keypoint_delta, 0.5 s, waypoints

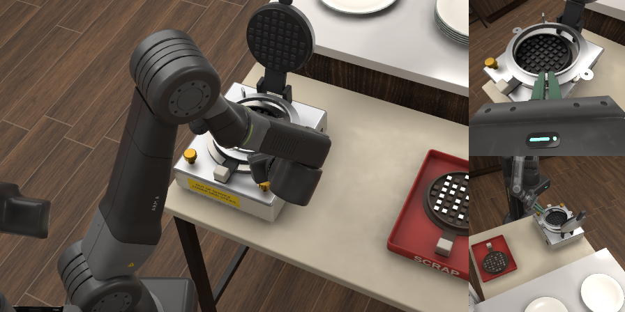R -37 1132 907, -22 57 79, 96 0 27, 5. Base. Camera 2047, -7 78 62, 100 9 0

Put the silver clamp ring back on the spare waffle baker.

R486516509505501501494501499 B500500500
